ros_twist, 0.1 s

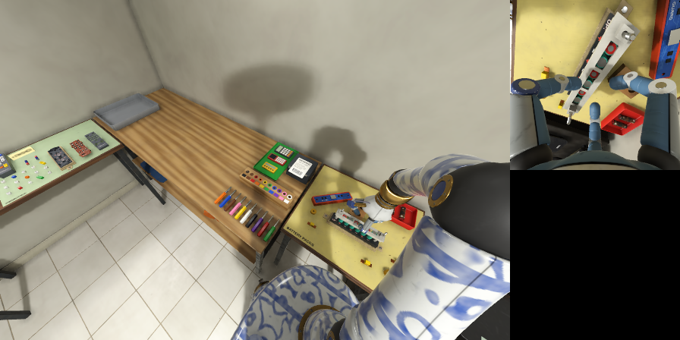R 459 20 877, 1 -2 -100, 100 0 1, 46, tips 0 -30 134, 27 16 134, -28 16 134. Base. Camera 2 196 1505, 51 38 -77, 59 -81 0

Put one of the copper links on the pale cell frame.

twist: {linear: {x: -0.017, y: -0.136, z: 0.114}, angular: {x: 0.00, y: 0.00, z: 0.00}}
gripper: {position: 0.031}
thumb: {thumb_x: 0.000, thumb_y: 0.000, thumb_z: 0.000}
index: {index_x: 0.000, index_y: 0.000, index_z: 0.000}
middle: {middle_x: 0.000, middle_y: 0.000, middle_z: 0.000}
cmd_vel: {linear: {x: 0.000, y: 0.000}, angular: {z: 0.00}}
